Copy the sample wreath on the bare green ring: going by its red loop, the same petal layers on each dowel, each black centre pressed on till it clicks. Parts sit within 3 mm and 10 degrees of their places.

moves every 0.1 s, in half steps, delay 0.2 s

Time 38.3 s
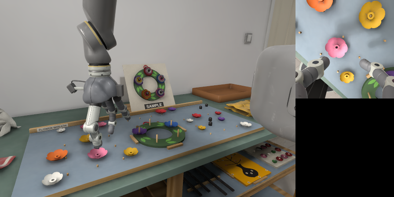C515 R463561369500600500525500597062t500456676i530624657m500541678r470622660e497413321

R498510498500502502500
R500502500
hold
hold
hold
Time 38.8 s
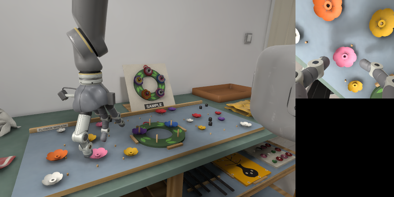C515 R461564367500600500526500597062t500456676i530624657m500541678r470622660e496415321

R502514500500498500500
R502530500
R502534500500498500500
R502526498
R500514498
hold
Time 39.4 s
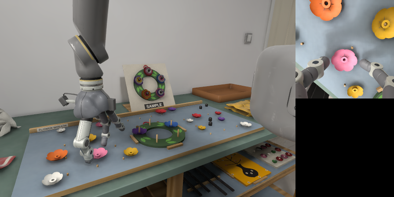C515 R461570367500600500525500597062t500456676i530624657m500541678r470622660e494419323

hold
Rt500505500m500496500r500503497
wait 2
Rt500505500m500496500
Rt500505500m500496500
Rt500502500i500499502r500503497
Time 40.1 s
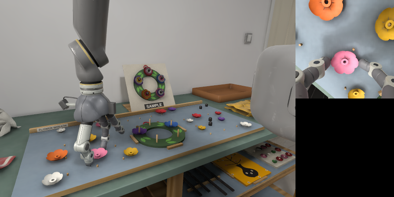C515 R461571367500600500525500597055t500460676i530624657m500539678r470621660e494419324

R502494502t500502499i500496504r500500499
R502480502t500503499i500494505m500495499r500499501
R510462503500506500500i500493506m500495499r500499501
R523446508500516500500i500493506r500499500
R547446518500524500500i500493505
R577458533500530498500i500497502
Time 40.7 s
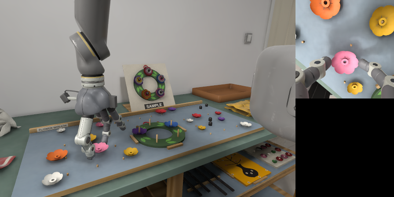C515 R464563368499600500530500595054t500460676i530618663m500538678r470617663e497413322

R600472543498536498500r500495504
R610486546498538500500i500498501
R614494549500540500500e533482537
R616498547500542500500e531488539
R616502549500540498500r500501499
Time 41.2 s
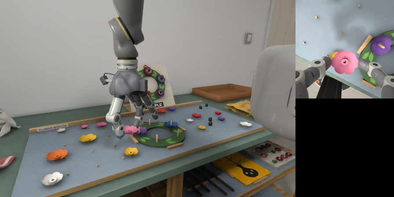C515 R494556381499600500564500577054t500460676i530612667m500538678r470612668e508404328

R616504549500538498500
R608504546500536498500
R595506539500532500500i500499501r500499501
R570510526500526500500
R541516516500518498500
